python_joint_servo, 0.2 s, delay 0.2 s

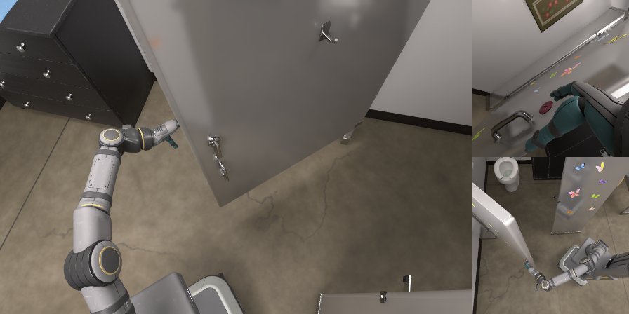R joints -86 53 -25 57 131 -67 -90, 396 492 984, 47 -15 -87, 88 0 47, 81, tips 13 -10 103, 18 89 104, 3 90 105. Torso joints 499. Camera 359 2 1814, 14 38 -91, 86 -50 -8
arm.servo_j([-1.497, 0.923, -0.438, 0.989, 2.282, -1.178, -1.578])
arm.gripper.move(0.081)
arm.move_thumb(0.013, -0.010, 0.103)
arm.move_index(0.018, 0.089, 0.104)
arm.move_middle(0.003, 0.090, 0.105)
torso.move(0.499)

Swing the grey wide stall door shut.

arm.servo_j([-1.586, 0.707, -0.532, 1.380, 2.252, -1.132, -1.454])
arm.move_index(0.018, 0.090, 0.104)
